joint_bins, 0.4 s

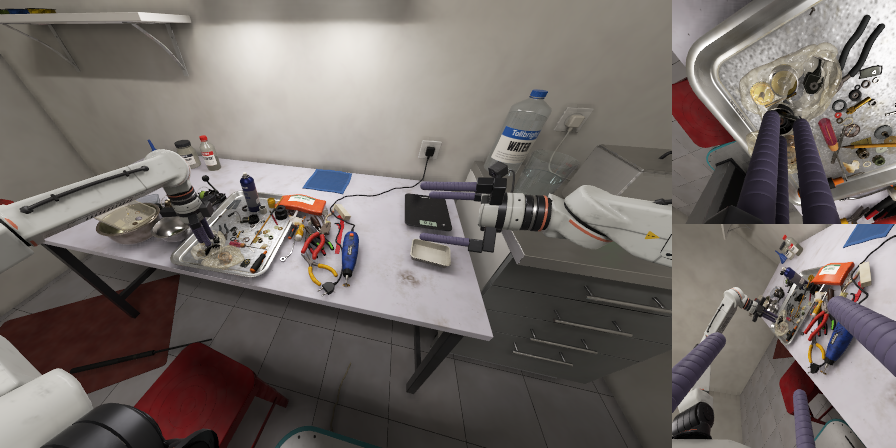R joints 153 56 28 119 34 -38 99, 562 -86 1027, 25 94 -25, 95 -29 -13, 116. L joints 146 78 33 97 -47 -105 -55, 536 537 810, 0 -1 -100, 98 -21 0, 18. Torso joints 546. Camera 136 20 1313, 74 17 -65, 23 -97 0

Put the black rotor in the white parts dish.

128 128 128 128 128 128 128 255 124 129 126 130 122 137 129 38 128
